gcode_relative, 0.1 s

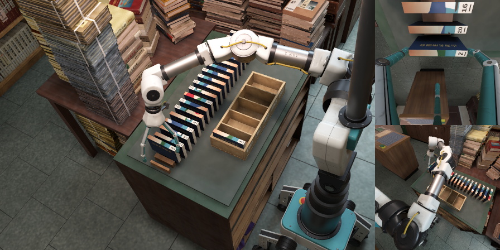R 655 227 153, 0 30 -95, -87 48 15, 149, tips 0 -86 199, 74 47 200, -61 35 202. Base. Camera -18 717 1397, 40 -42 -81, -84 -52 -15

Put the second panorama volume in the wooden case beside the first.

G91 G1 X-7.9 Y-6.8 Z22.3 A0.0 B0.0 C0.0 S134.2
